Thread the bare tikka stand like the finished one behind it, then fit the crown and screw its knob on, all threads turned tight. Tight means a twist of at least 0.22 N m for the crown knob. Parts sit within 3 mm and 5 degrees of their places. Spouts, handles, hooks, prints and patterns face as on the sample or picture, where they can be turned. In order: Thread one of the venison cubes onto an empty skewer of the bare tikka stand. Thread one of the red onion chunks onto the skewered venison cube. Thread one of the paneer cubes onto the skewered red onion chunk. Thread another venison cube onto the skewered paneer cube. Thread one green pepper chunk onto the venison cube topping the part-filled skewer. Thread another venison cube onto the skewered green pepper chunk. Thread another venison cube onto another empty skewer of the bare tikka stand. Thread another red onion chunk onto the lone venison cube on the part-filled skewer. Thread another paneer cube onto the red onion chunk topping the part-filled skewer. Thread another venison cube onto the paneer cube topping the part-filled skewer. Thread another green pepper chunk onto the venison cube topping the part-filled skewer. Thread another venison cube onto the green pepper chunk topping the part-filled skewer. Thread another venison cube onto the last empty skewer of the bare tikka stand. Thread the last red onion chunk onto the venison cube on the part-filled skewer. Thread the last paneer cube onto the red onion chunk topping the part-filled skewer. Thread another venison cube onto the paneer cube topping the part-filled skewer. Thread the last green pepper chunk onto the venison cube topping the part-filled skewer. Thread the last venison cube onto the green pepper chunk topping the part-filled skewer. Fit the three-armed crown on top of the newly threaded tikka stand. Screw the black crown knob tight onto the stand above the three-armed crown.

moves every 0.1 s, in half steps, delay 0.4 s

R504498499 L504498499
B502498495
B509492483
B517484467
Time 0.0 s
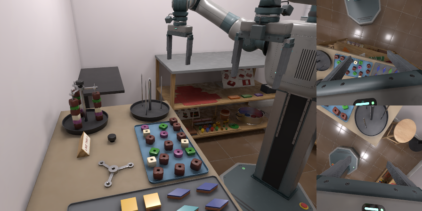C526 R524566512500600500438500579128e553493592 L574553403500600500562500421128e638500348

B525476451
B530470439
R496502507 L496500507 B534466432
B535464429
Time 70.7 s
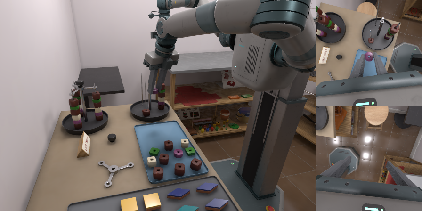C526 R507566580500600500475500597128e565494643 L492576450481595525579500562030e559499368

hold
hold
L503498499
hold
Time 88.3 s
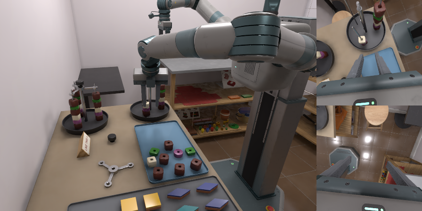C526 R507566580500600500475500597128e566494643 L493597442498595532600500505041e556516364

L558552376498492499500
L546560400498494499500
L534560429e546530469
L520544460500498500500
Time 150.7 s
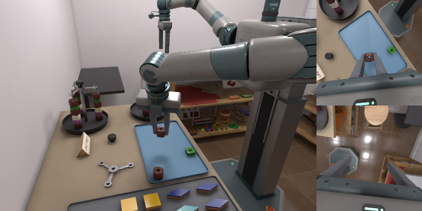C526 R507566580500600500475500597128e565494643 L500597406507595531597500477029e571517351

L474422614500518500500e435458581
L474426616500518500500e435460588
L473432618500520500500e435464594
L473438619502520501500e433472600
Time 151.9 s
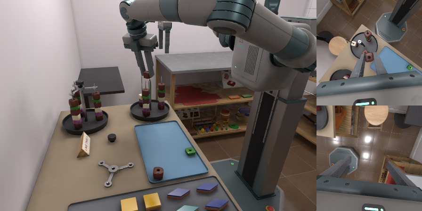C526 R507566581500600500475500597128e565494643 L486566465518594528585500447029e540501395

L487516552
hold
hold
hold
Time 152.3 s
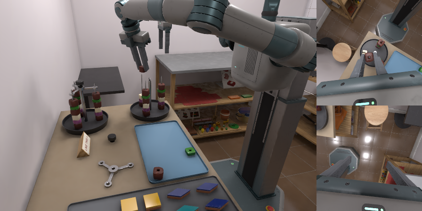C526 R507566581500600500475500597128e565494643 L480568485521594526580499440029e532505414

hold
hold
L503502499
L503508499
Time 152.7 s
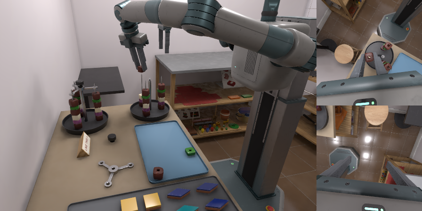C526 R507566580500600500475500597128e565494643 L479570490520595526580500440029e531506417

L503518497
L503530497
L504546499e494522500
L504562499e492530499
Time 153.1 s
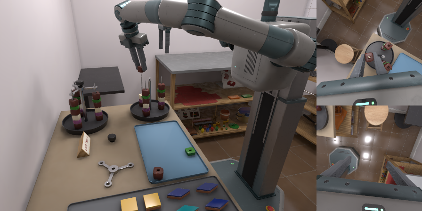C526 R507566581500600500475500597128e565494643 L479570490520595526580500440029e531507417

L503582497e490540499
L503604497
L503616497
L503616497
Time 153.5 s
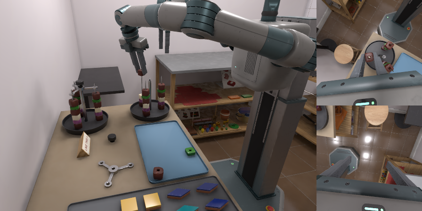C526 R507566581500600500475500597128e565494643 L479576490519594526580500440029e531509416

L503596497
L503570497
L505542497
hold
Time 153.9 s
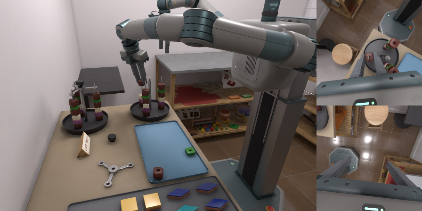C526 R507566581500600500475500597128e565494643 L479592490520594527580500440029e529518415

hold
L503510497
hold
hold
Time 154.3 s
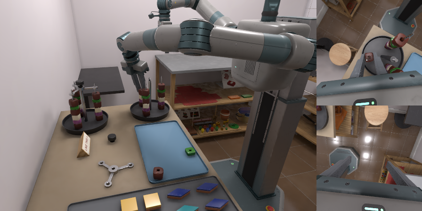C526 R507566581500600500475500597128e565494643 L479599490520594527580500440029e528522415

L503504497
L503498497498500499510
hold
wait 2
L503490499
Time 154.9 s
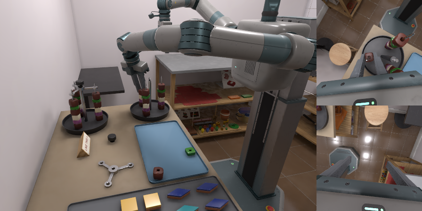C526 R507566581500600500475500597128e565494642 L479600490520594526580500440040e528522415

L498472493
L491450482
L475430460
L465420435500504500503
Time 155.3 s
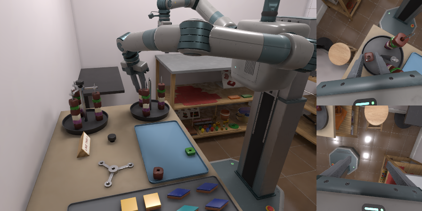C526 R507566581500600500475500597128e566494643 L479599490520595526580500440039e528522415

L462424407500510500500e508478490
L471438385500516500500e510482476
L493456371500522500500e516488453
L516472364500524500500e524490430
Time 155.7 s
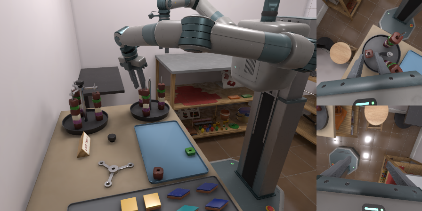C526 R507566581500600500475500597128e565494643 L475590485520595526580500439043e529518414

L541486366500526500500
L559500368500526500500
L574512375500526500500
L582522382500526500500
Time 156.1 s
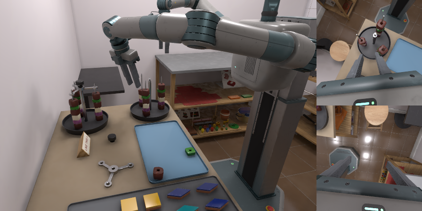C526 R507566581500600500475500597128e565494643 L472582466523594524573500431042e531515407

L590528389500526500500e556506394
L594534395498526499500e561508400
L598538398498526499500e563510405
L599542400501526498500e564518410
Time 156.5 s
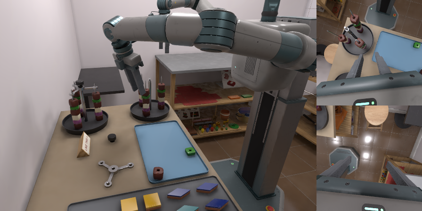C526 R507566580500600500475500597128e566494643 L482583445525595521562501421042e539515388

L599546405501526498500
L601550407501526498500
L602554410500526500500
L601558412500526500500
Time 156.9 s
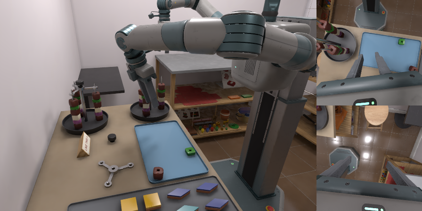C526 R507566581500600500475500597128e566494643 L497589428528595516550500413042e550516371

L600562415500524500500e576530431
L596564420499520497500e570526441
L582562432499514497500
L563554450
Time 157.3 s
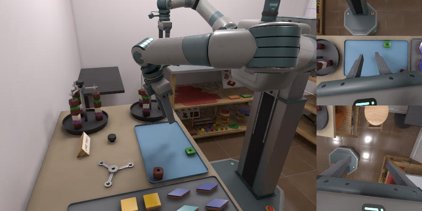C526 R507566580500600500475500597128e566494643 L513598413530595512536501407042e563520356

L538536468500504500500
L520518485
hold
hold
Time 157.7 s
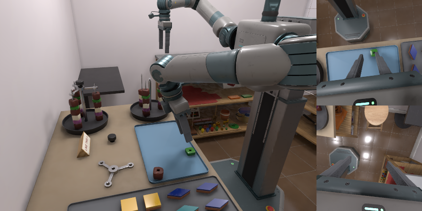C526 R507566580500600500475500597128e566494643 L527608401531595509528500404042e574525347

hold
hold
L503516499
L503534497
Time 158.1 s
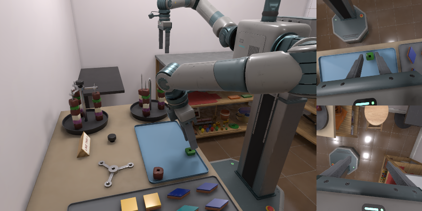C526 R507566580500600500475500597128e565494643 L529611399531595509527500404042e576526346

L503548497
L503548499
L503534499
hold
hold
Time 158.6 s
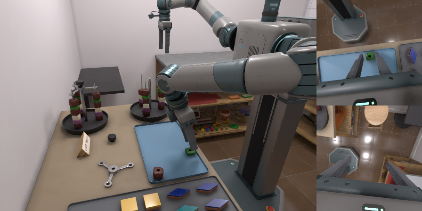C526 R507566580500600500475500597128e565494643 L529614399531595509527500404042e575529346

L502500501500500500486
hold
hold
hold
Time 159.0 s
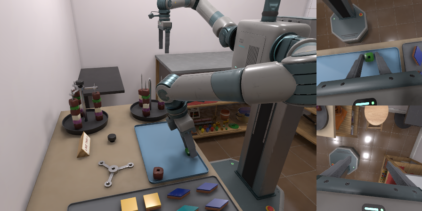C526 R507566580500600500475500597128e565494643 L529620399531594509527500404042e575531346

L503500499500500500497
hold
hold
L502474501
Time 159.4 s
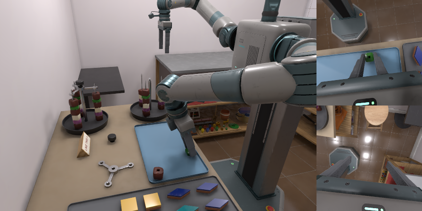C526 R507566580500600500475500597128e565494643 L529620399532594509527500404030e574531346

L498446506
L487420533499498502500e482456517
L474408565500496500500e462450532
L463406593500492500500e442448548
L458408606500488500500e434450558
L457410610500484500500e432448566
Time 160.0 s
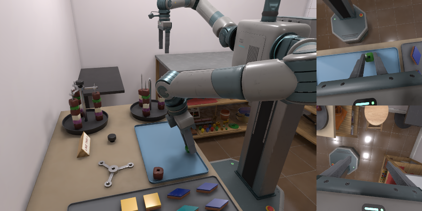C526 R507566580500600500475500597128e565494643 L528613400531594509527500404030e575528346

L456412612500484500500
L454412611500482500500
L452414612502484501500
L449418614502482501500e436456584
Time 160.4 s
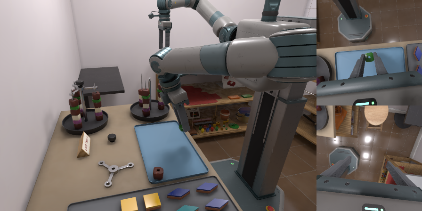C526 R507566581500600500475500597128e565494643 L522598416531595510532500405030e565519355

L445422614502484501500e438458589
L442428616500484500500e438460597
L438436616500484500500e438468604
L433446619502482501500e438474610
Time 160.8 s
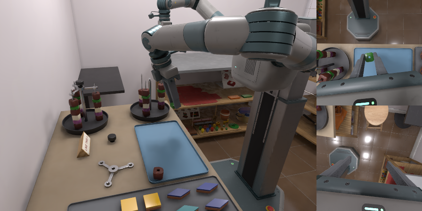C526 R507566581500600500475500597128e565494643 L514585435530595513541500409030e555511367

L428456619502482501500
L424466620502482501500
L421476621501484503500
L419488621501484503500
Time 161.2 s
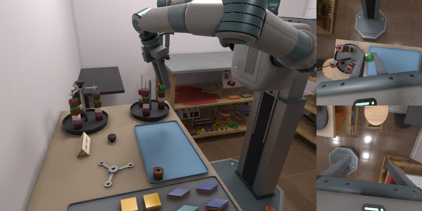C526 R507566581500600500475500597128e565494643 L503574454529594516550499413030e545505384

L421498617499486502500e450518643
L428506600e459524634
L442512580499494502500e468528616
L464510549e482522574
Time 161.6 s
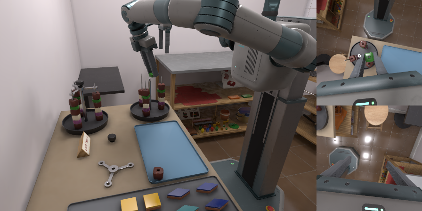C526 R507566581500600500475500597128e565494643 L490569474527594519558500418030e535505404

L484508522
hold
hold
hold
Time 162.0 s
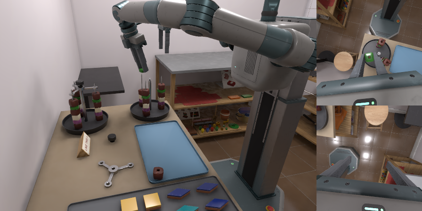C526 R507566581500600500475500597128e565494643 L480571489527594519561499421030e530508423

L503498499
L503500499
L503502499502500501500
L504512499
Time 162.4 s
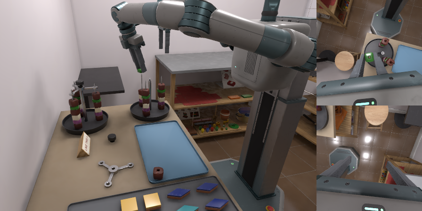C526 R507566580500600500475500597128e565494643 L479571490526595520562500421030e530508424

L505522497
L505540497
L503558499
L503580499
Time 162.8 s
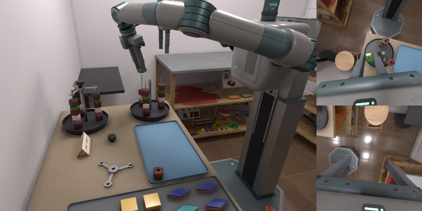C526 R507566581500600500475500597128e565494643 L479572490526594520562500421030e529509424

L503606499
L503606499
L503586499e491544503
L503556499
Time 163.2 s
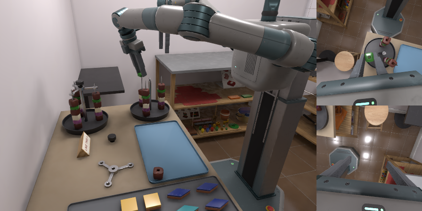C526 R507566581500600500475500597128e565494643 L479579490526594521562500421030e528513423

hold
hold
hold
hold
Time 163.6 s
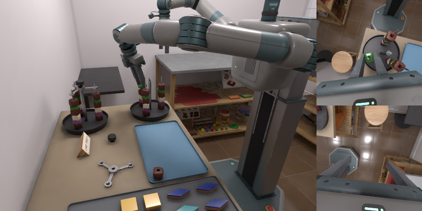C526 R507566581500600500475500597128e565494643 L479593490526594521562500421030e527520422

L503502497
L503498497499500502510
hold
L501492498
L497472495500500500500
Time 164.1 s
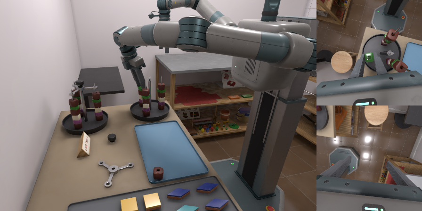C526 R507566581500600500475500597128e565494643 L479594490526594521562500421030e527520422

L490450486
L476436458500498500500
L467436428500494500500
L465450396500488500500
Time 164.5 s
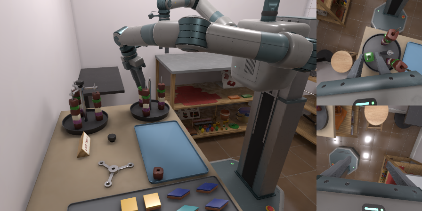C526 R507566581500600500475500597128e565494643 L479593490525595520562500421040e527520421

L474468375500482500500
L486484365500476500500
L500496361500472500500e531494396
L512506363500468500500e540494387
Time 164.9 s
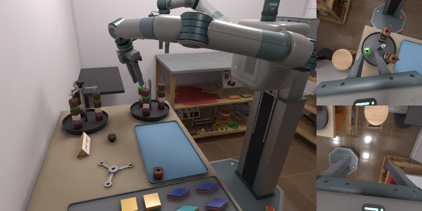C526 R507566581500600500475500597128e565494643 L474584481525595521564500423040e528516419

L522514364500468500500e548496383
L532520367500468500500
L538526367500468500500
L544530369500468500500
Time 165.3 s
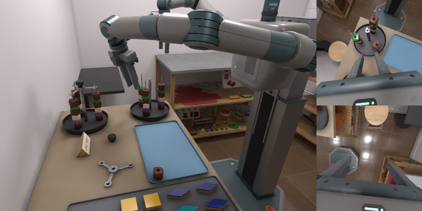C526 R507566580500600500475500597128e566494643 L472583459522595525574500433040e533515402

L547532372500468500500
L551536374500468500500e570512399
L552538376501468498500e574512407
L552540376501468498500
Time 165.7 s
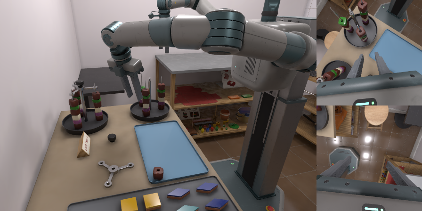C526 R507566581500600500475500597128e566494643 L477587437516595528586501448040e543515381

L552542376500468500500
L552542376500468500500
L550544376498470499500
L548546377498470499500e573526438
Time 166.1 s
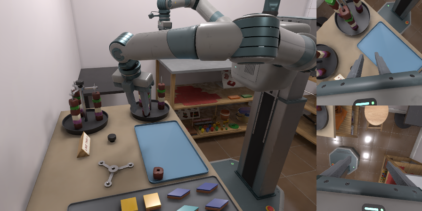C526 R507566581500600500475500597128e566494643 L484593417511594531594500465040e556517364

L545548378500470500500e571522446
L541550377500472500500
L539550378500476500500
L531550394500482500500
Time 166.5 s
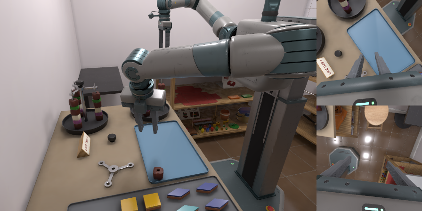C526 R507566580500600500475500597128e566494643 L492600396506595532598500482040e569521351

L521544418
L512530451
L506514477498498499500
hold
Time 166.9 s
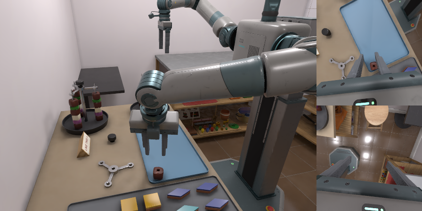C526 R507566580500600500475500597128e566494643 L498609377501594533600500496040e580525343

hold
hold
hold
L502502501
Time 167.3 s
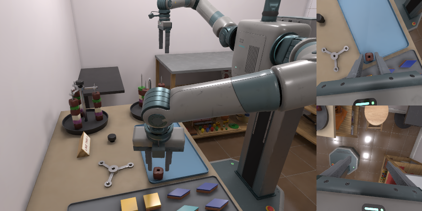C526 R507566580500600500475500597128e565494643 L499613370500594533600500498040e582528342

L502506501
L501510503
L502510501
L502512501
L502512501
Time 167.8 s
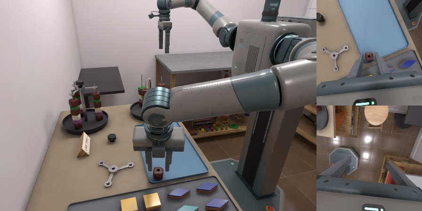C526 R507566580500600500475500597128e565494643 L499613370501595533600500499040e582528342

L504512501
L502512501
L502512501
L503512499
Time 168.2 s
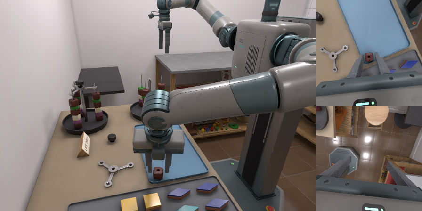C526 R507566580500600500475500597128e565494643 L499615370501595533600500499040e581529342

L502510501
hold
hold
hold
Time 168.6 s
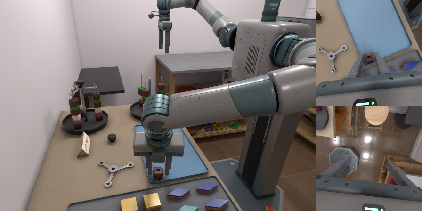C526 R507566580500600500475500597128e565494643 L499618370501595533600500499040e581530342

L502498501500500500487
hold
hold
hold
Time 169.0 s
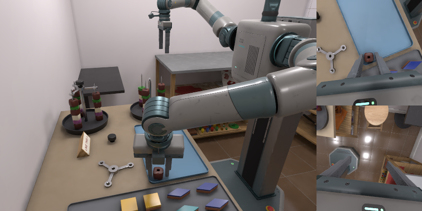C526 R507566580500600500475500597128e565494643 L499618371500595533600500499040e581531342

L503500499500500500497
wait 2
L502474501
L502448507
L495424534e496462507
L490416568e482454515
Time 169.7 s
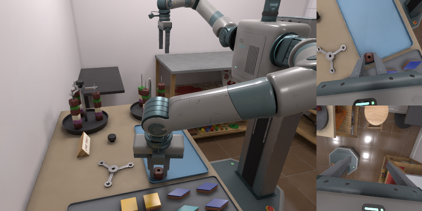C526 R507566580500600500475500597128e565494643 L499619370501595533600500499029e581531342

L484418598500498500500e473448523
L479420613
L479424619500496500500
L481424620500496500500
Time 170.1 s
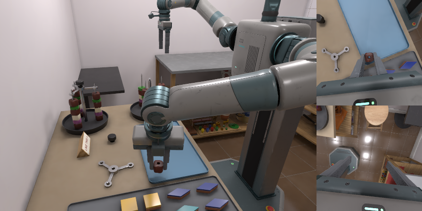C526 R507566580500600500475500597128e565494643 L499609375500595533600500499029e581526343

L483426621502494501500e460452537
L485424620502494501500
L485426620502494501500
L485426621500494500500
